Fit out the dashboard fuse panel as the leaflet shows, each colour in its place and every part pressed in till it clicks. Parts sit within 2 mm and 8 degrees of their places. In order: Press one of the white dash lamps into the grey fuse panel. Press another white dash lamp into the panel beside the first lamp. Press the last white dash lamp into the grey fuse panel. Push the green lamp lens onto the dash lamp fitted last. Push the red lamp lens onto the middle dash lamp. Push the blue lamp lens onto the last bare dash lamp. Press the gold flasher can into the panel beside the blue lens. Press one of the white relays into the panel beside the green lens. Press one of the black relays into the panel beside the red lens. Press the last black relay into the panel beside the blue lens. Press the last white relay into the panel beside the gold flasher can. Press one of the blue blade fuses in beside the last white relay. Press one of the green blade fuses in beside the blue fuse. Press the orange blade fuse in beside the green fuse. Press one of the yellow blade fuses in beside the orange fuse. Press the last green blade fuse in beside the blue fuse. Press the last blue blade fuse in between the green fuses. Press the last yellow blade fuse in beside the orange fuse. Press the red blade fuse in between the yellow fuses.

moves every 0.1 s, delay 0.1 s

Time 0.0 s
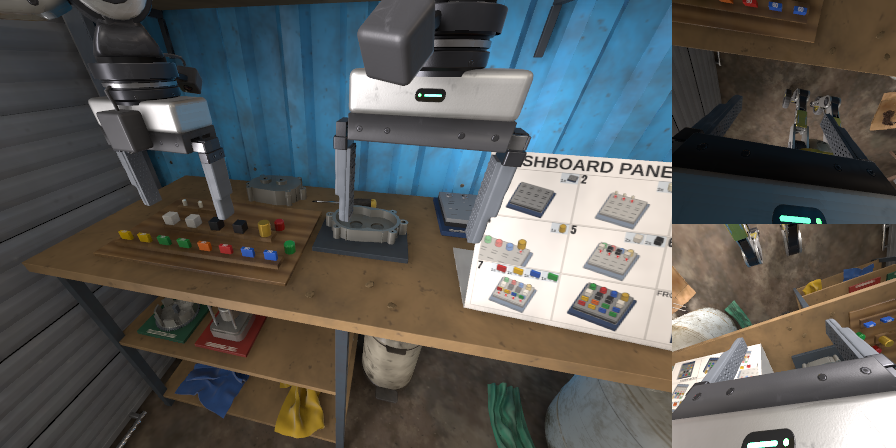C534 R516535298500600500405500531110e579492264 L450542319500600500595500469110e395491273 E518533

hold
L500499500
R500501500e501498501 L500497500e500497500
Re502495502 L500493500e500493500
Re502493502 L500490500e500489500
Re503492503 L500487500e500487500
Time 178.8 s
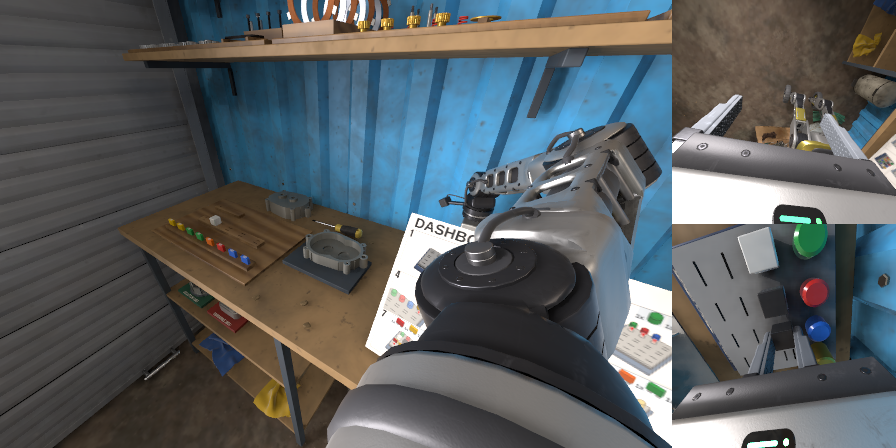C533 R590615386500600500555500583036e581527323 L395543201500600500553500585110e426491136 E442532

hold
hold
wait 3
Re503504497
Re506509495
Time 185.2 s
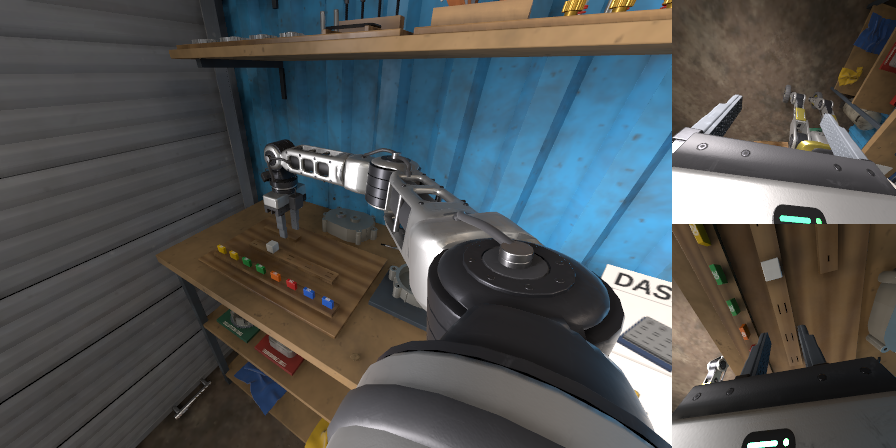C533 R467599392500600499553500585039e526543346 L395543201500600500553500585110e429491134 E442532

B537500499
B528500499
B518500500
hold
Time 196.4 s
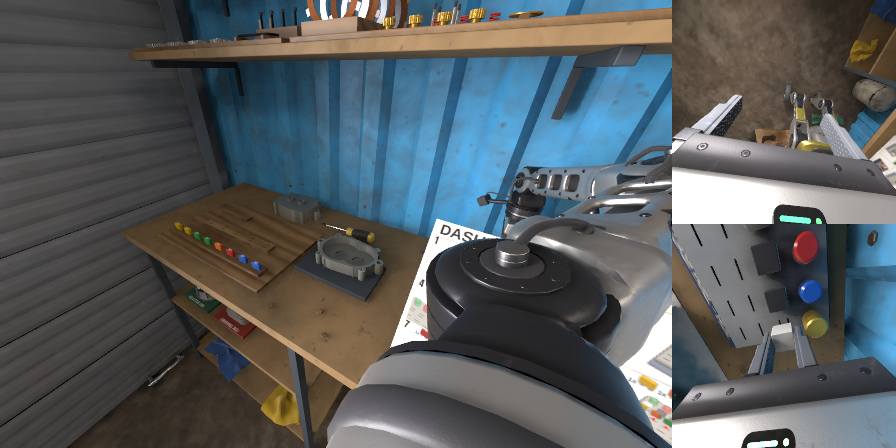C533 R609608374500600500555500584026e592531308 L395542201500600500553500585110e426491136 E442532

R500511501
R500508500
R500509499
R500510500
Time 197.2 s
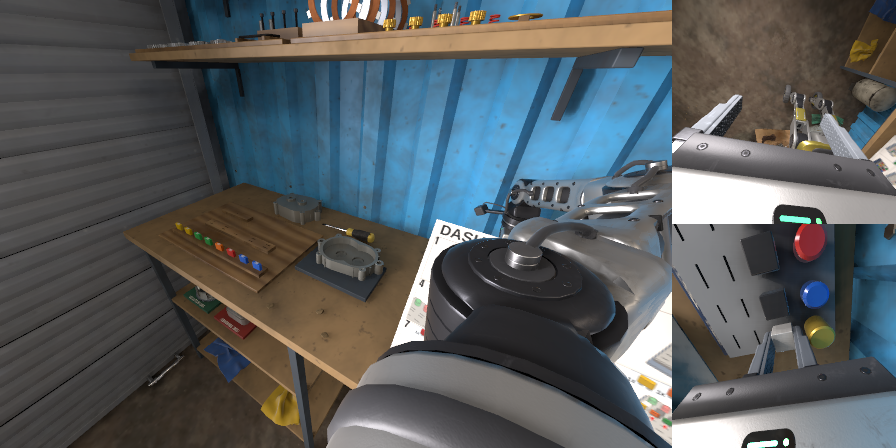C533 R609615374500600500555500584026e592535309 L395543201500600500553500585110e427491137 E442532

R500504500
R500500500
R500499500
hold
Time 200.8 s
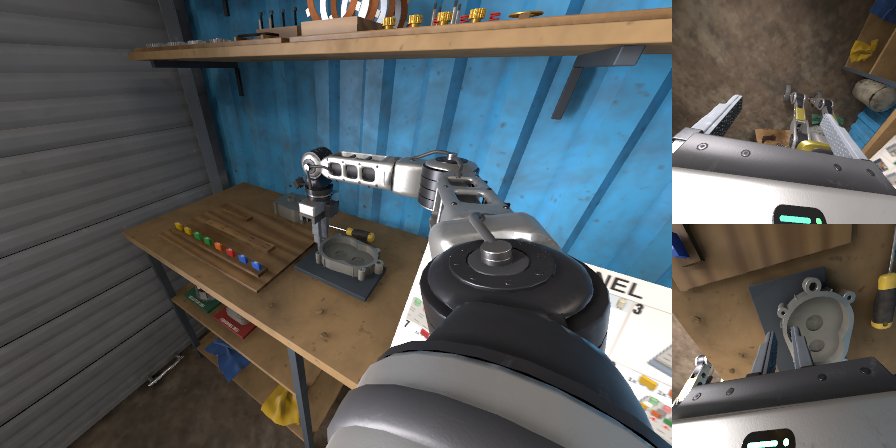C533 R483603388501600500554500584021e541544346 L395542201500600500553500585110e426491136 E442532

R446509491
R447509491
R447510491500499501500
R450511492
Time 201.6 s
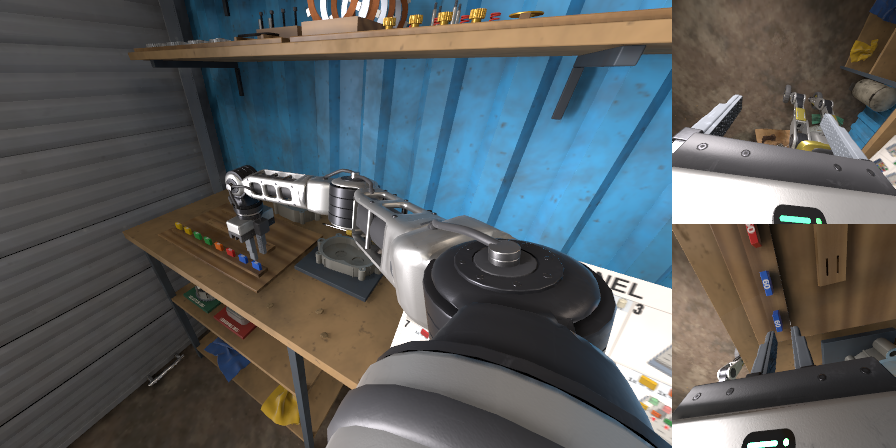C533 R444612381500600500553500585021e505551343 L395542201500600500553500585110e427491136 E442532

R496507499
R499503500
hold
hold
R501507500
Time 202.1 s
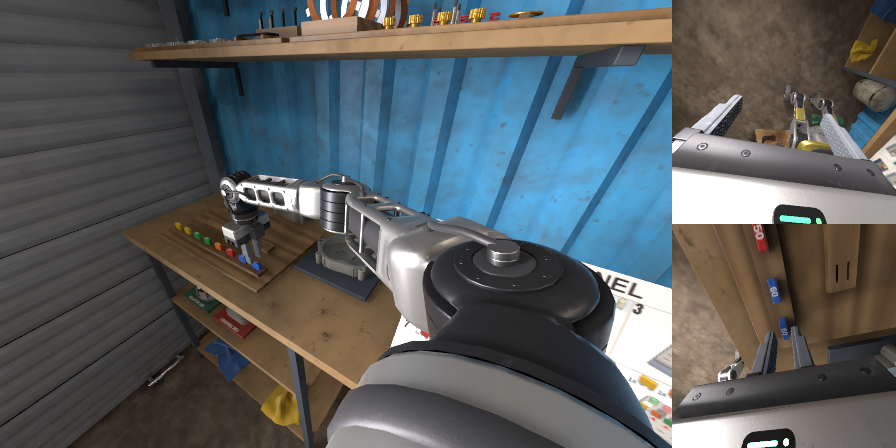C533 R443614381500600500553500585021e503552342 L395542201500600500553500585110e426491136 E442532

R501513500
R500516500
R500515500
R500510500
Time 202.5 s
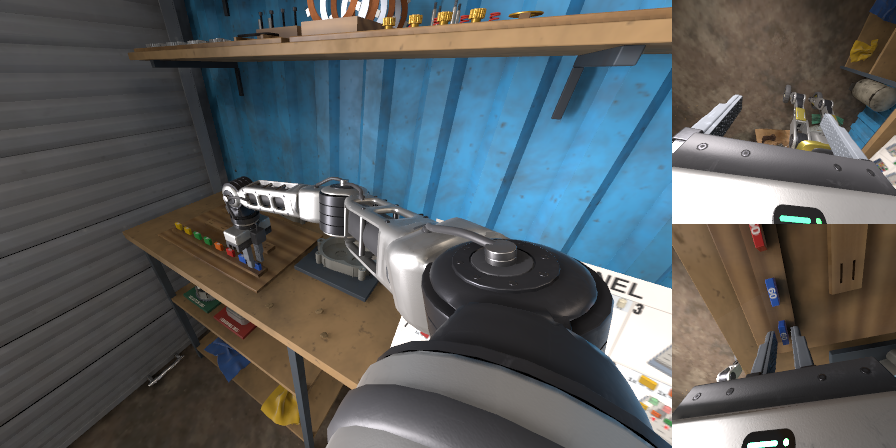C533 R443619381500600500553500585021e502554342 L395542201500600500553500585110e426491136 E442532

R500504501
hold
hold
R500500500500500500479
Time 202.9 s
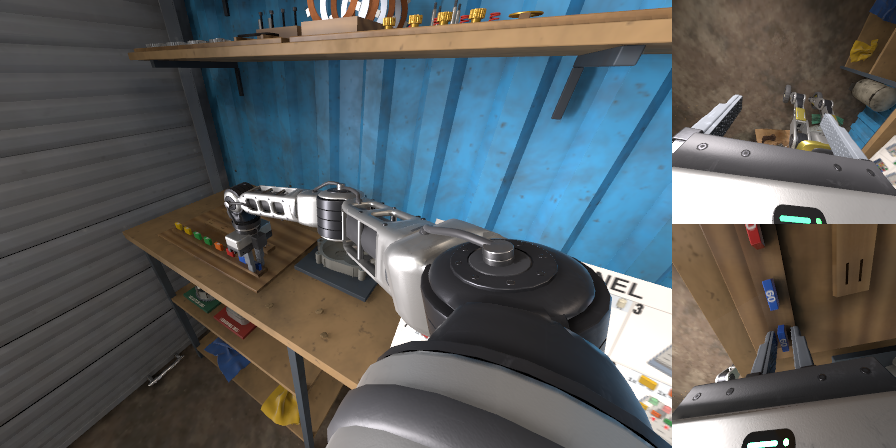C533 R443621381500600500553500585021e502555341 L395542201500600500553500585110e426491136 E442532

hold
hold
hold
R500499500
R500493500
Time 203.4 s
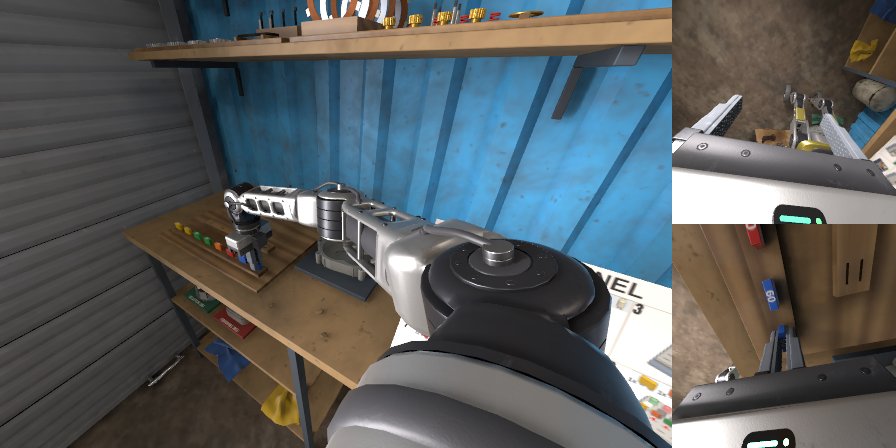C533 R443621381500600500553500585008e502555341 L395542201500600500553500585110e426491136 E442532

R501485500
R509476502
R520470504
R534471506
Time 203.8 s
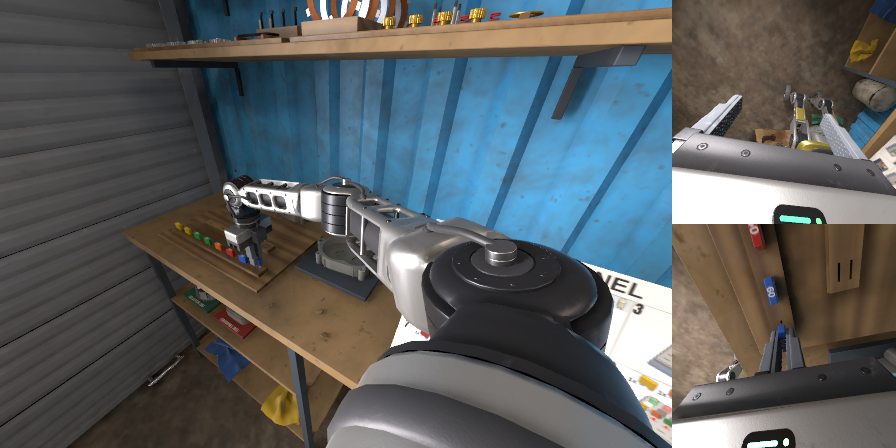C533 R446614382500600500553500585008e508551344 L395542201500600500553500585110e427491136 E442532

R545475508
R551481509
R552485509
R553488509
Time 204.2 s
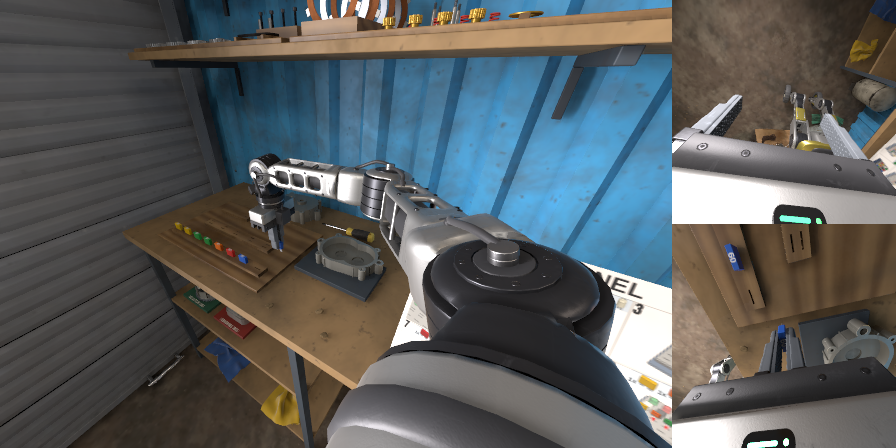C533 R465603385500600501553500585008e529546347 L395542201500600500553500585110e426491136 E442532

R554490509
R554492509
R554494508
R554495507
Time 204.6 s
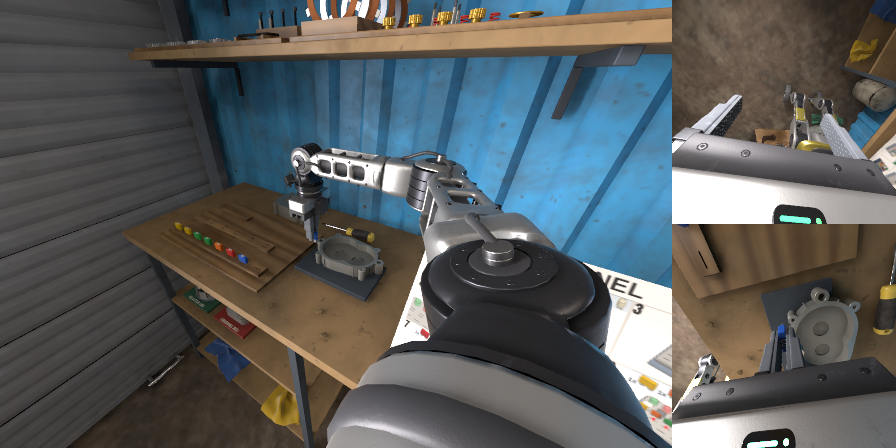C533 R486599389500600500553500585008e544543345 L395542201500600500553500585110e426491136 E442532

R555496507
R555496506
R555497504
R555498502499501500500
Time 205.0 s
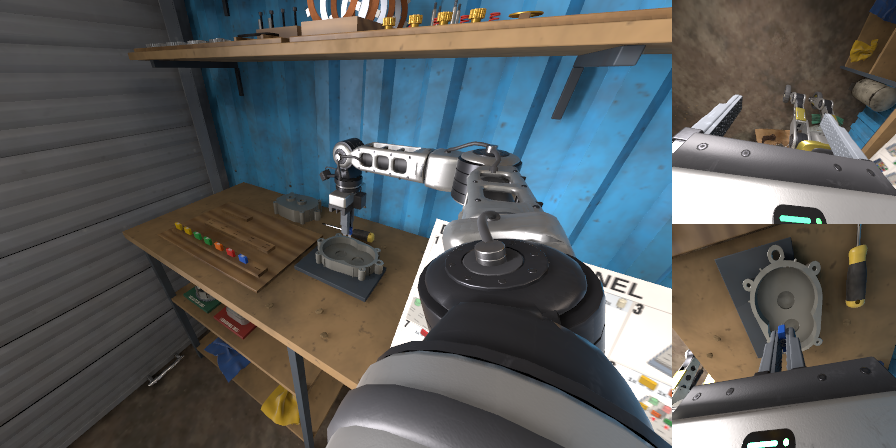C533 R510598392500600500553500585008e560538339 L395542201500600500553500585110e426491136 E442532

R555499501
R556500500e526489481
R556500498
R555500495
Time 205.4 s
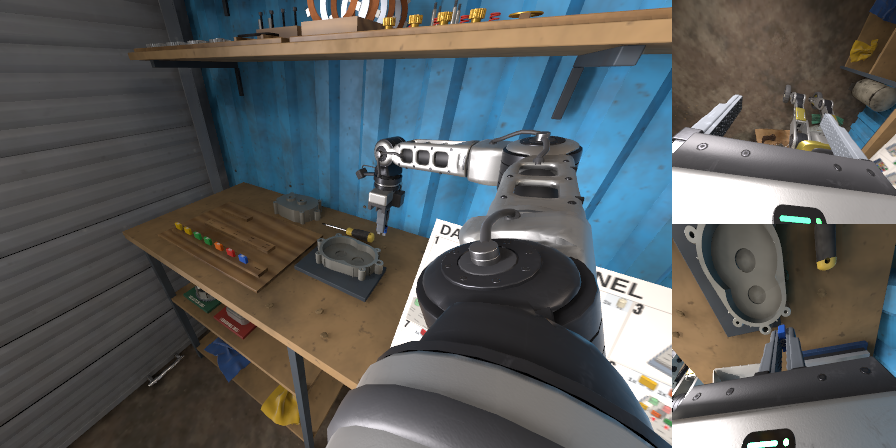C533 R538597392500600499554501584008e575531329 L395542201500600500553500585110e426491136 E442532

R555501493
R554502491
R554503490e518495478
R554504489
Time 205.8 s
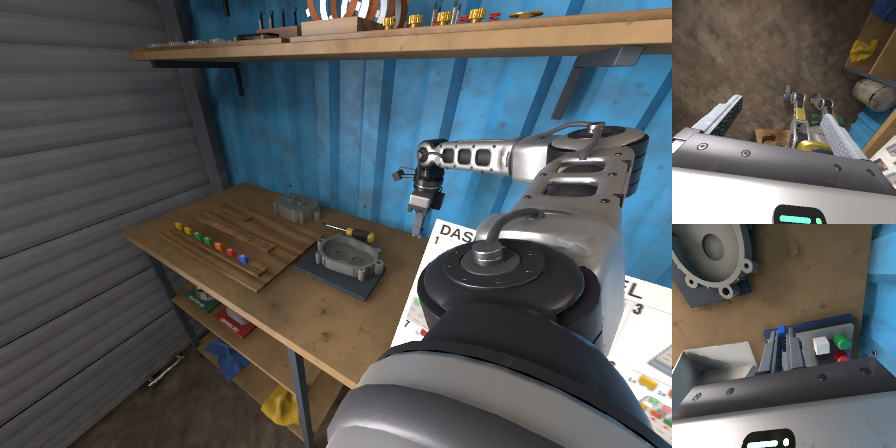C533 R562598388500600499554501584008e583527320 L395542201500600500553500585110e426491136 E442532

R554504488
R554505487
R553506486
R551507483500501499500e511503483
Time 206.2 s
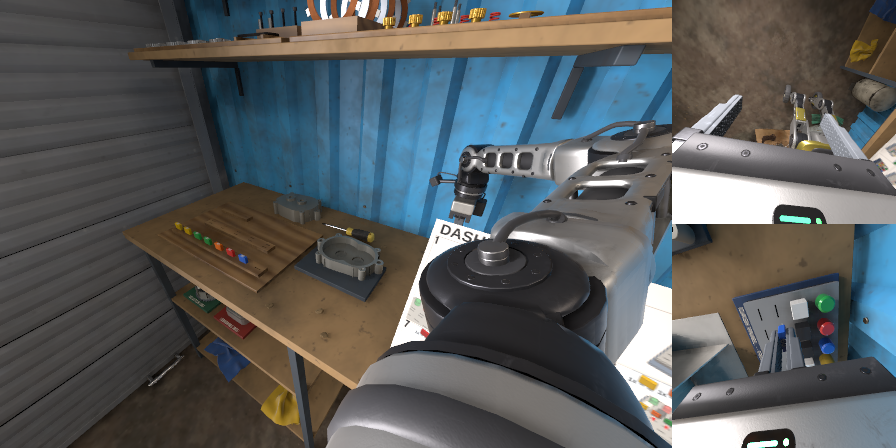C533 R585600383500600499554501584008e588525313 L395542201500600500553500585110e426491136 E442532

R547509478e512504480
R533512470e514502473
R518513465e514498470
R507513472500500500500e510498477
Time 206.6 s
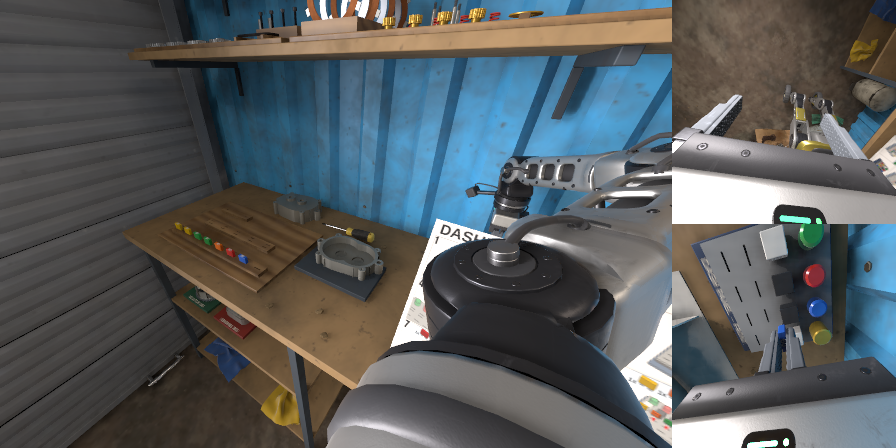C533 R602605371500600500555500584008e594526302 L395542201500600500553500585110e426491136 E442532

R501513484e505501488
R499510494e501501497
R500505499
hold
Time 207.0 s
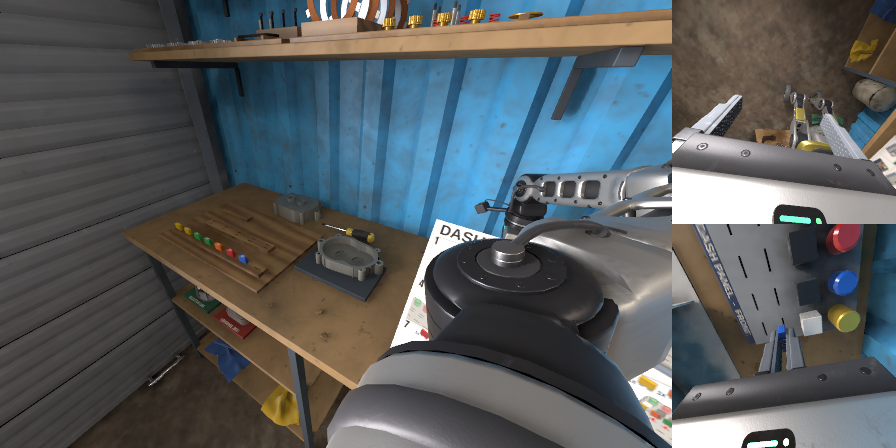C533 R603609365500600500555500584008e595526299 L395542201500600500553500585110e426491136 E442532

hold
hold
R499507500
R499512500
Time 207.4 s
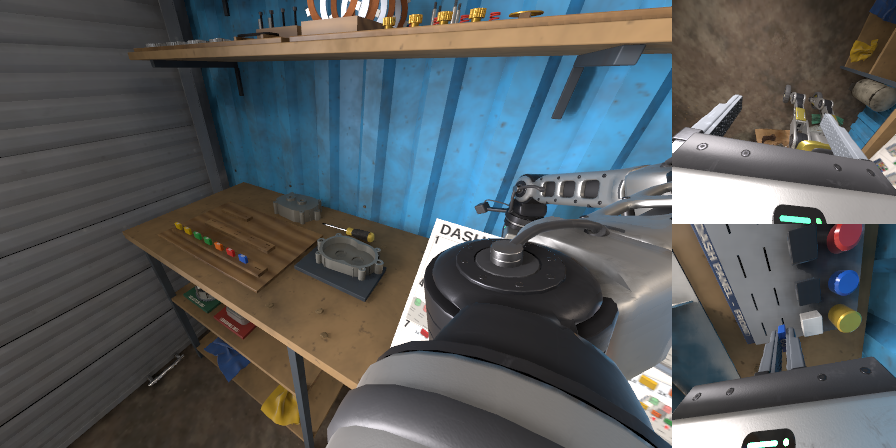C533 R603610365500600500555500584008e595527300 L395542201500600500553500585110e427491136 E442532

R500511501
R500509500
R500509500
R500510500
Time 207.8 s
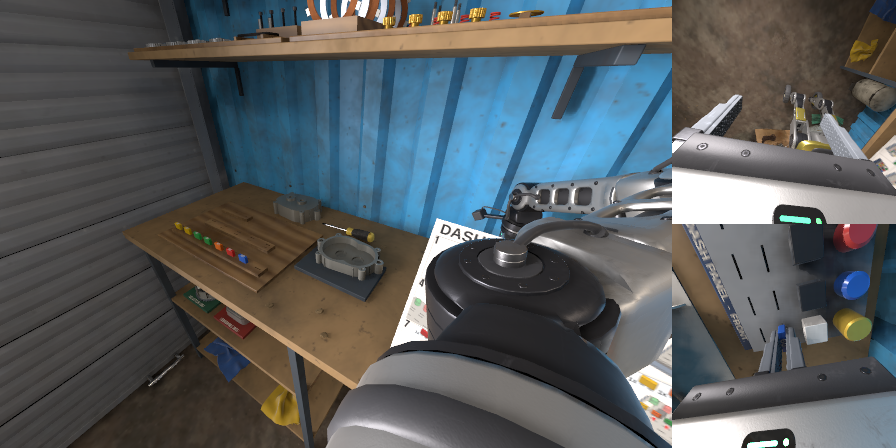C533 R603615365500600500555500584008e595529301 L395542201500600500553500585110e427491136 E442532

R500512500
R500513500
R500511500
hold
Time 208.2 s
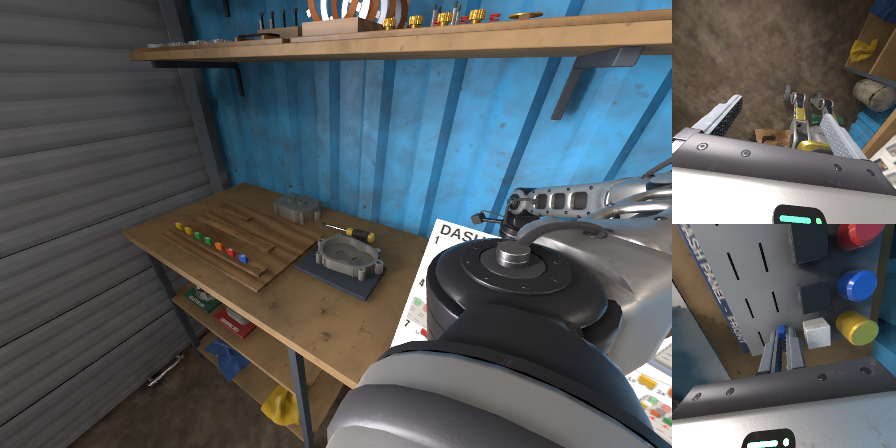C533 R604617366500600500555500584008e595530302 L395543201500600500553500585110e427491137 E442532

R500504500
R500500500
R500499500
hold
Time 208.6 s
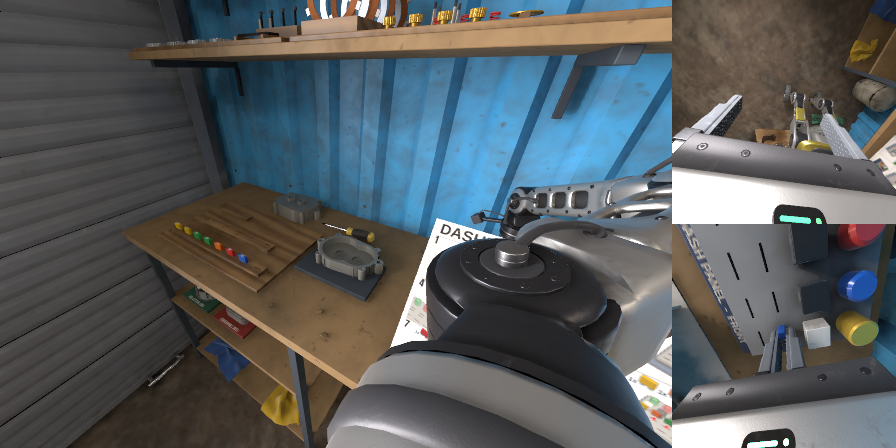C533 R603616365500600500555500584008e595529301 L395542201500600500553500585110e426491136 E442532

hold
R500499500500500500510
R500499500500500500508
hold
hold
